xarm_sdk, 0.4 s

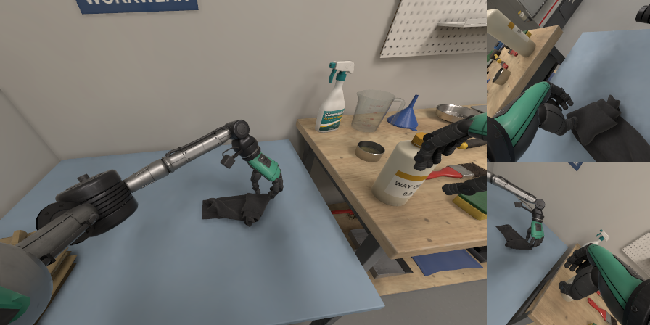R 411 -213 1112, 21 15 -97, 79 55 26, 30, tips 15 24 124, 21 69 125, 4 69 125, -13 70 122, -28 72 109. L 535 66 865, 0 7 -100, 10 99 7, 24, tips 15 -28 124, 21 -68 126, 4 -67 125, -12 -66 122, -28 -68 109. Base. Head 14 33. Camera 137 21 1316, 75 20 -63, 24 -97 -3
right.set_servo_cartesian([410.8, -213.5, 1111.9, 164.9, -0.1, 124.8])
right.set_gripper_position(266)
right.move_thumb(15.1, 24.1, 124.1)
right.move_index(20.8, 69.1, 125.1)
right.move_middle(4.1, 69.2, 125.0)
right.move_ring(-12.6, 69.7, 122.0)
right.move_little(-27.6, 72.4, 109.4)
left.set_servo_cartesian([534.6, 66.5, 865.0, 176.1, -0.3, 174.3])
left.set_gripper_position(214)
left.move_thumb(15.2, -28.4, 124.4)
left.move_index(21.0, -68.1, 125.6)
left.move_middle(4.0, -66.8, 125.4)
left.move_ring(-12.4, -66.5, 121.5)
left.move_little(-27.8, -68.3, 109.4)
base.move(0.0, 0.0, 0.0)
head.move(14.0, 32.9)

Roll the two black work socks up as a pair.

right.set_servo_cartesian([411.1, -213.3, 1112.1, 164.9, 0.0, 124.8])
right.set_gripper_position(267)
right.move_thumb(15.3, 23.9, 124.1)
right.move_index(20.8, 69.2, 125.1)
right.move_middle(4.2, 69.6, 124.8)
right.move_little(-27.4, 73.0, 109.4)
left.set_servo_cartesian([531.1, 69.2, 838.5, 176.1, -0.5, 170.6])
left.set_gripper_position(168)
left.move_thumb(15.1, -28.7, 124.3)
left.move_index(21.0, -67.8, 125.1)
left.move_middle(4.0, -64.9, 125.0)
left.move_ring(-12.4, -65.8, 121.5)
left.move_little(-27.7, -67.4, 109.4)
